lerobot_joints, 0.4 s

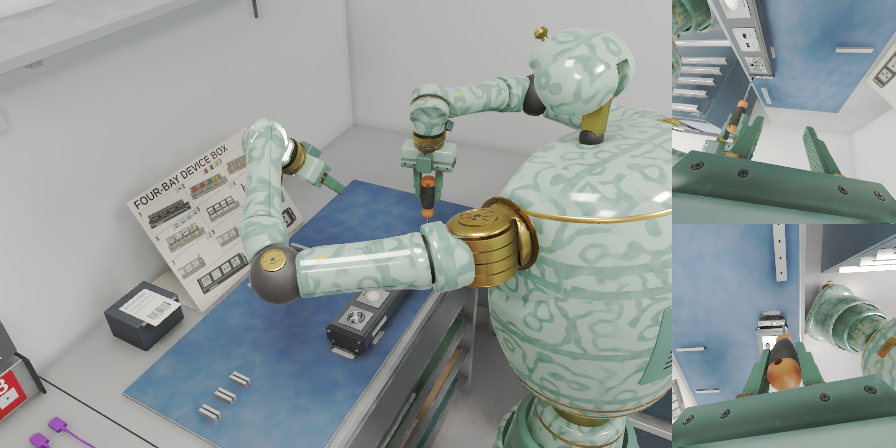R joints 103 4 -82 93 -128 122 101, 429 48 216, 0 0 -100, -81 -58 0, 33. L joints 87 64 -59 97 147 -97 -16, 512 254 285, 12 -67 -73, 98 17 0, 55. Torso joints 281. Base. Camera -416 778 904, 72 -41 -56, -54 -84 -8
{"right_j1.pos": 102.9, "right_j2.pos": 4.2, "right_j3.pos": -81.8, "right_j4.pos": 92.5, "right_j5.pos": -128.3, "right_j6.pos": 121.8, "right_j7.pos": 101.4, "right_grip.pos": 30, "left_j1.pos": 87.1, "left_j2.pos": 63.6, "left_j3.pos": -58.8, "left_j4.pos": 97.2, "left_j5.pos": 147.1, "left_j6.pos": -96.6, "left_j7.pos": -16.0, "left_grip.pos": 50, "t1.pos": 281.3, "forward.pos": 0.0, "left.pos": 0.0, "turn_left.pos": 0.0}

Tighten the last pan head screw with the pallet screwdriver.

{"right_j1.pos": 108.3, "right_j2.pos": 4.7, "right_j3.pos": -87.7, "right_j4.pos": 92.4, "right_j5.pos": -118.8, "right_j6.pos": 113.3, "right_j7.pos": 52.5, "right_grip.pos": 0, "left_j1.pos": 87.2, "left_j2.pos": 63.6, "left_j3.pos": -58.8, "left_j4.pos": 97.3, "left_j5.pos": 147.1, "left_j6.pos": -96.6, "left_j7.pos": -15.9, "left_grip.pos": 50, "t1.pos": 281.3, "forward.pos": -0.1, "left.pos": 0.0, "turn_left.pos": 0.0}
